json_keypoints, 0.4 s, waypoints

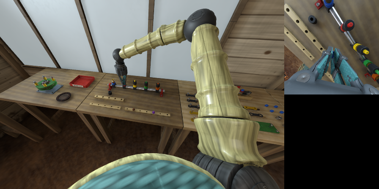R 821 -144 163, -1 0 -100, 7 -100 0, 7. Head -22 43. Camera 127 -32 666, 67 -28 -69, -38 -93 0
{"arm": {"points": [821.4, -143.9, 283.1, 819.9, -130.3, 163.1, 821.6, -157.0, 163.0]}, "head": [-0.389, 0.755]}

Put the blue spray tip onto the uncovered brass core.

{"arm": {"points": [909.6, -104.4, 286.1, 906.5, -90.9, 166.2, 913.3, -116.8, 166.1]}}
